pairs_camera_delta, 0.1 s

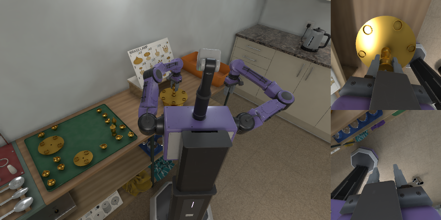R 442 -124 1369, -4 75 66, 88 -28 37, 42. L 71 -170 1519, -4 74 67, 64 53 -55, 35. Base. Camera 1832, 4 -74 -67

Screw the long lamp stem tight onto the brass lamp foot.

R: position x=-1 y=+0 z=+0 | L: position x=-1 y=+0 z=+0 rotation rx=-1.4 ry=+27.2 rz=+24.4 grip=-7 | base forward=+0 left=+0 turn_left=+0.0
